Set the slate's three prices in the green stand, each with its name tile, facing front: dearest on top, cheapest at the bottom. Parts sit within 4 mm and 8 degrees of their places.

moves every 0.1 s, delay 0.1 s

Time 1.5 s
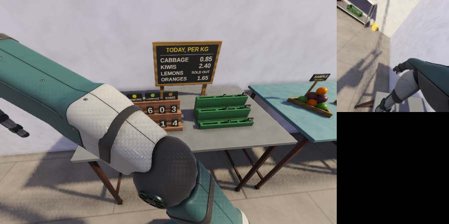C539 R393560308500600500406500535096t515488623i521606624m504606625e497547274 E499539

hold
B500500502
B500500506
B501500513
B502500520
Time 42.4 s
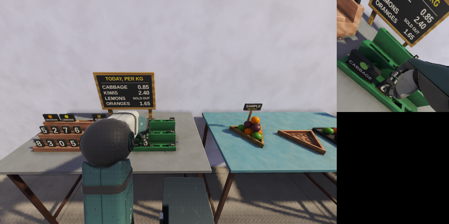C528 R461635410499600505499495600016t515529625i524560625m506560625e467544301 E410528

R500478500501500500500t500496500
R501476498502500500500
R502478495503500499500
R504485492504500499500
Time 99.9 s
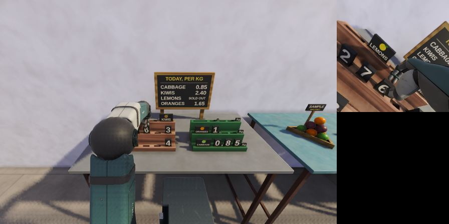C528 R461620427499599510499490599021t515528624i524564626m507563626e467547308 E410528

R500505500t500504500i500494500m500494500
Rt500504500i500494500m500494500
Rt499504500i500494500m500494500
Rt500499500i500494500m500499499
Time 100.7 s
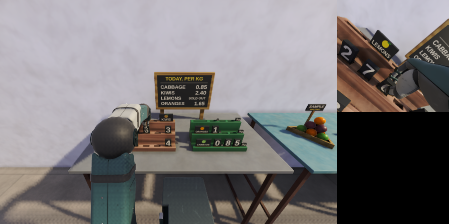C528 R461623427499599510499490599008t515532625i524555626m506555625e467548309 E410528

Ri498492497
Rm499491496
Rt501516495
hold
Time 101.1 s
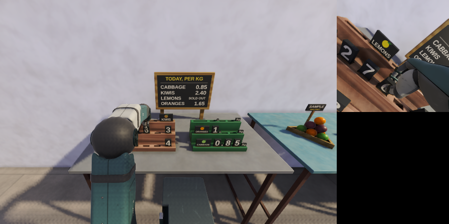C528 R461623427499599510499490599007t516534624i524555625m507555625e467548309 E410528

R500498500
R500490500
R500480500
R500473500
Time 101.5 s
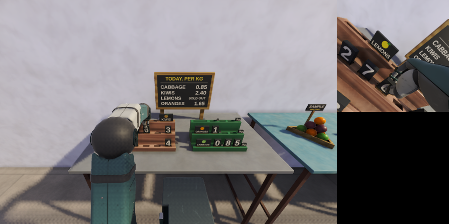C528 R461622427499599510499490599007t515533624i523555625m506555626e467547308 E410528

R500470500499500500500
R500468500498500500500
R500468501498500500500
R500473501498500500500
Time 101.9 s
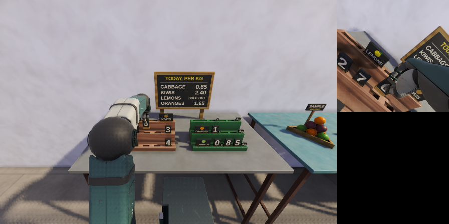C528 R461609427499600509499491600007t515533624i523555625m506555626e467546306 E410528

R500482501
R500491500
hold
hold
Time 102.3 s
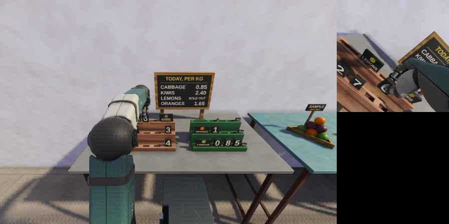C528 R461600427499600507499493600007t515533624i523555625m506555626e467546306 E410528

hold
B498500500
B493500500
B484500500
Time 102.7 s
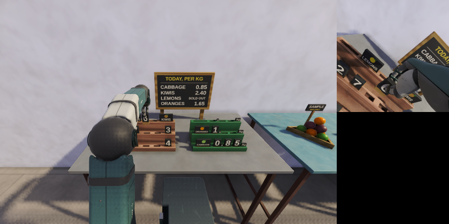C528 R461600427499600507499493600007t515533624i523555625m506555626e467546306 E410528

B476500500
B468500500
B461500500
B454500500
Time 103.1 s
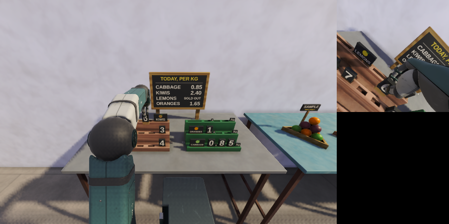C528 R461600427499600507499493600007t515533624i523555625m506555626e465546306 E410528

B448500500
B443500501
B438500501
B434500500
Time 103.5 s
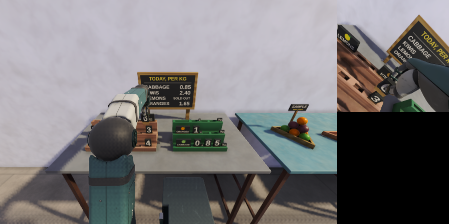C528 R461600427499600507499493600007t515533624i523555625m506555626e464546306 E410528

B432500500
Rt501516495m500492497 B431500500
B430500501
B430500501
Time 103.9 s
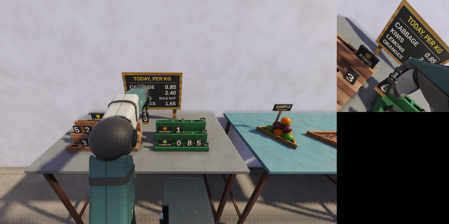C528 R461600427499600507499493600007t515533624i523555625m506555626e463546306 E410528

B432500500
B434500500
B438500500
B442500500
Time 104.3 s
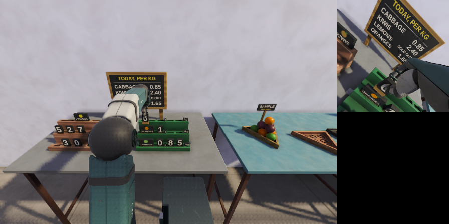C528 R461600427499600507499493600007t515533624i523555625m506555626e463546306 E410528

B447500500
B452500501
B459500501
B466500500
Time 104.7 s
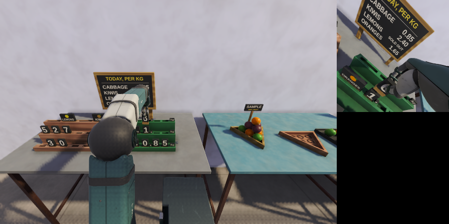C528 R461600427499600507499493600007t515533624i523555625m506555626e464546306 E410528

B474500500
B482500500
B490500500
hold
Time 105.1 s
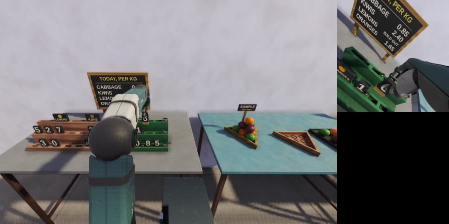C528 R461600427499600507499493600007t515533624i523555625m506555626e466546306 E410528

hold
hold
hold
R505510500500500499500
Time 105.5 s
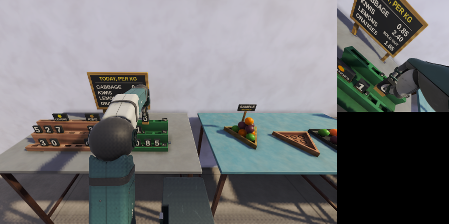C528 R461600427499600507499493600007t515533624i523555625m506555626e467546306 E410528

R509521501499499498500
R510529501
R508531501499500499500
R504528500
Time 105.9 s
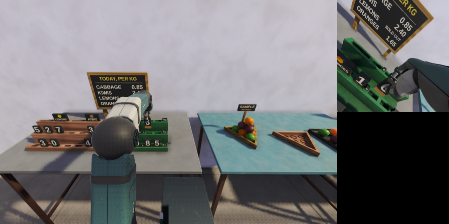C528 R464610427501600506499494600007t515533624i523555625m506555626e468547307 E410528

R501522500
R500515500
R500510500
R500509500
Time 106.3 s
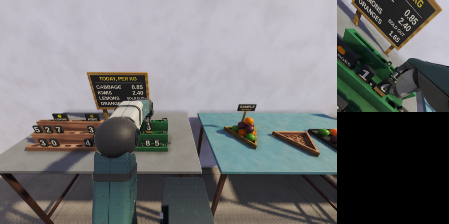C528 R465619428501600506499494600007t515533624i523555625m506555626e468548309 E410528

R500509499
R500509500
R500509500
hold
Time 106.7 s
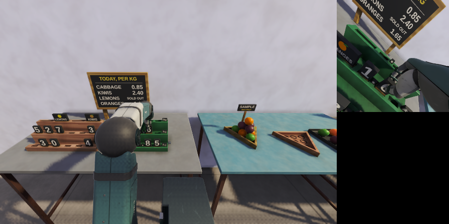C528 R465623428501600506499494600007t515533624i523555625m507555626e468549310 E410528

hold
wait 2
Rt500508498i499496499m500496498
R500500500t501500500i500499500m500499500
Rt500498500i500502500m500502500
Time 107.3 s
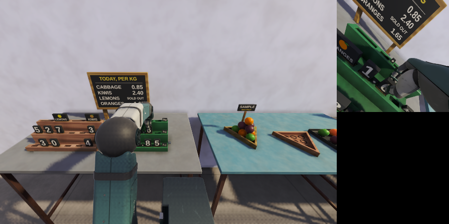C528 R465623427501600506499494600007t515533624i523555625m507555626e468549311 E410528

R500499500t500496500i500504500m500504500
R500496500t500491499i500509499m500514499
R500492500t500489500i500514500m500515499
R500485500t500494500i500511500m500511499
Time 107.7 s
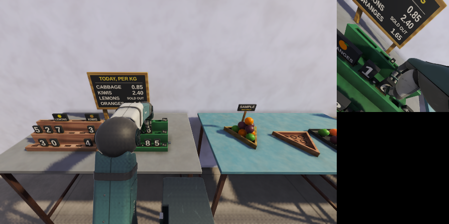C528 R465622427501600506499494600016t515528624i523559625m507560626e468549310 E410528

R500478500t500499500m500504500
R500476499502500500500
R499479498503501501500
R498484496503501501500
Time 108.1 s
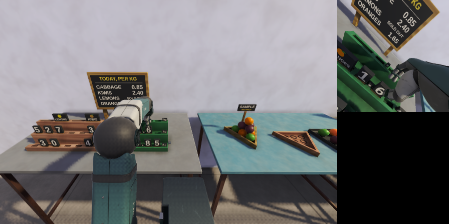C528 R465614427501600507499493600033t516523624i523570625m507571625e468547308 E410528

R498490496503501501500
R499495497
R499499499500500500500
hold
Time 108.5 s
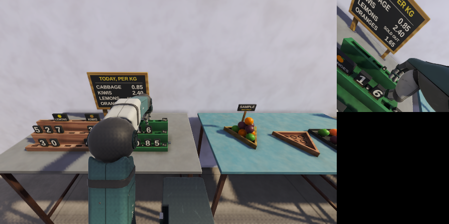C528 R464609426500599511500489599032t516523624i523570625m507571625e468546305 E410528

hold
hold
B503500500
B509500500
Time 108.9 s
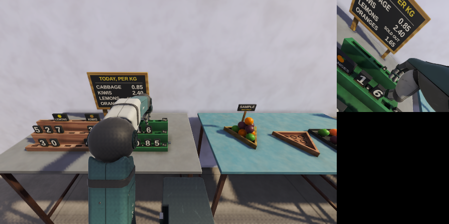C528 R464609426500599510500490599032t516523624i523570625m507571625e468546305 E410528

B515500500
B521500500
B527500500
B533500500
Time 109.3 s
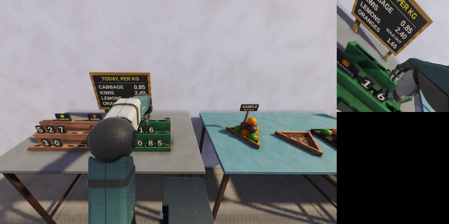C528 R464609426500599510500490599032t516523624i523570625m507571625e467546305 E410528

B538500500
B543500500
B548500499
B553500499
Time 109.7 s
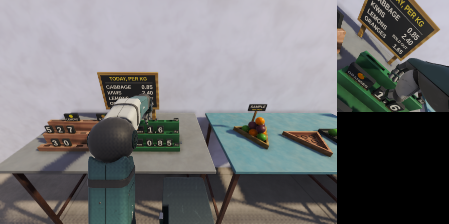C528 R464609426500599510500490599032t516523624i523570625m507571625e467546305 E410528

B557500500
B560500500
B564500500
B567500500
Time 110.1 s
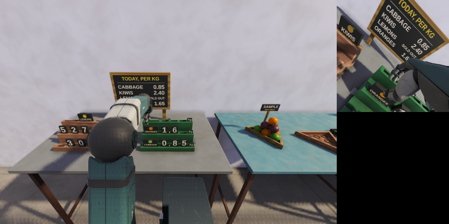C528 R464609426500599510500490599032t516523624i523570625m507571625e468546305 E410528

B569500500
B570500499
B571500499
B573500500
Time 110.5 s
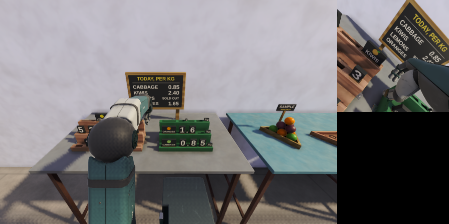C528 R464609426500599510500490599032t516523624i523570625m507571625e468546305 E410528

B573500500
B573500500
B572500500
B570500500
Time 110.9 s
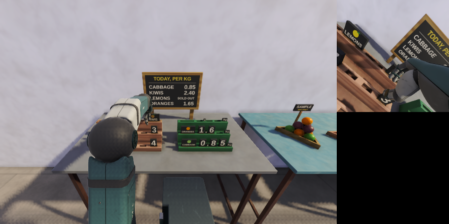C528 R464609426500599510500490599032t516523624i523570625m507571625e468546305 E410528

B568500499
B566500499
B564500500
B560500500
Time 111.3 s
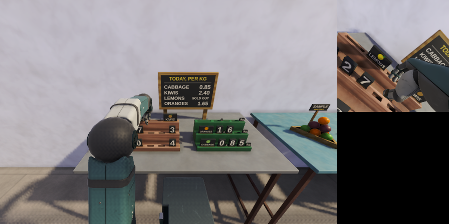C528 R464609426500599510500490599032t516523624i523570625m507571625e468546305 E410528

B556500500
B552500500
B547500500
B542500499
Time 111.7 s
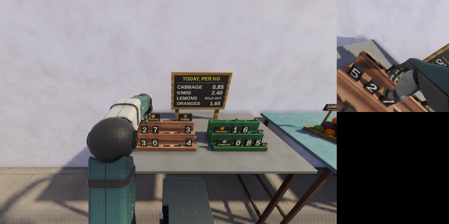C528 R464609426500599510500490599032t516523624i523570625m507571625e468546305 E410528

B538500499
B532500500
B526500500
B520500500
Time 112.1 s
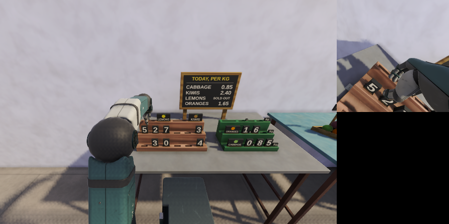C528 R464609426500599510500490599032t516523624i523570625m507571625e468546305 E410528

B514500500
B508500500
hold
hold
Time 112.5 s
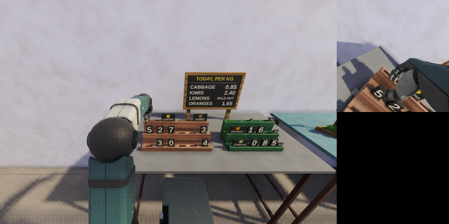C528 R464609426500599510500490599032t516523624i523570625m507571625e468546305 E410528

hold
hold
R502513501t500504500i500497500m500496500
R505525502500500499500t500506500i500495500m500495500
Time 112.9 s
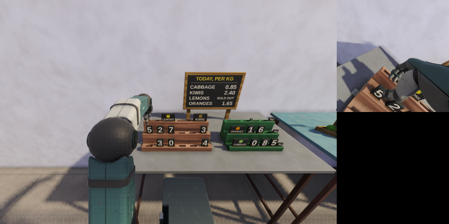C528 R464609426500599510500490599032t516523624i523570625m507571625e468546305 E410528

R505528502m500494500
R503523502t499504500i500495500m500494500
R501517501t499504500i500495500m500494500
R501511501i500495500m500494500
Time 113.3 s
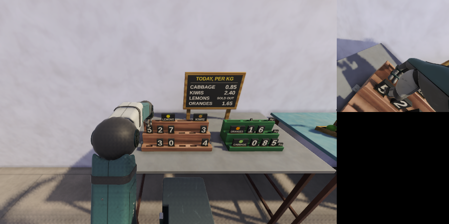C528 R466620427501599510500490599021t516529624i523565625m507564626e468547308 E410528

R500504500t500504500i500495500m500494500
Rt500504500i500495500m500494500
Rt500504500i500495500m500494500
R500500500t500499500i500494500m500499499
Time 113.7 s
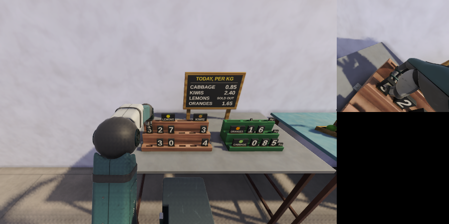C528 R466623427501599510500490599011t515533624i524559626m507557626e468548309 E410528

Ri500494500
Rt501506498i500498499m499496498
Rt501514496i499497498m499493498
Rt502519494i498495497m499491497
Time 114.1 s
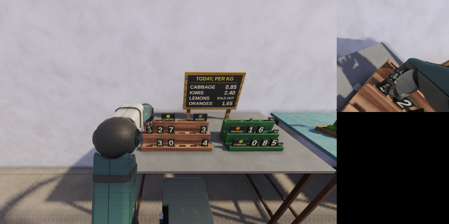C528 R466623427501599510500490599009t515531625i524555626m507556625e468548309 E410528

Rt502518494i498494497
Rt502517495m499491496
R500498500
R500490500
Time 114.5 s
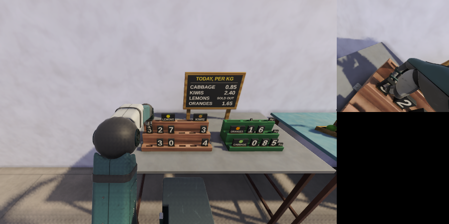C528 R466623427501599510500490599007t515534624i523556625m506555626e468548309 E410528

R500480500
R500473500
R500470500499500500500
R500468501498500500500
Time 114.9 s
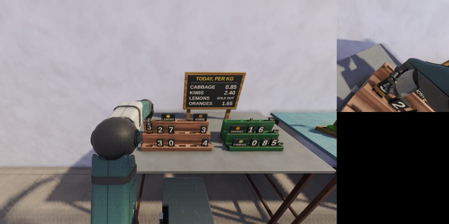C528 R466616427501599510500490599007t515534624i523556625m506555626e468547307 E410528

R500468501498500500500
R500474501498500500500
R501482501t500516494i499492497m500490495
R501491501
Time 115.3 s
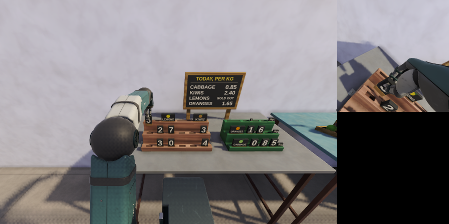C528 R466602427501600508500492600007t516534624i523557625m506555626e468546306 E410528

hold
hold
hold
B499500500
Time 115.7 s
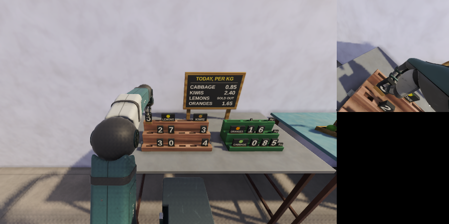C528 R466600428501600507500493600007t515534624i524556625m507555626e468547307 E410528

B495500500
B489500500
B482500500
B476500500
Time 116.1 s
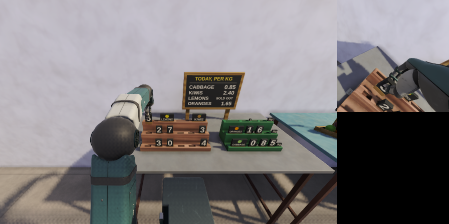C528 R466600428501600507500493600007t515534624i524556625m507555626e467547307 E410528

B471500500
B466500500
Rt500516495i499494498 B461500500
B456500501
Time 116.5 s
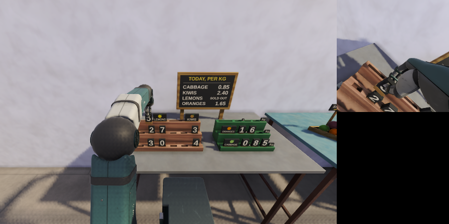C528 R466600428501600507500493600007t515534624i524556625m507555626e466547307 E410528

B451500501
B446500501
B443500500
B440500500
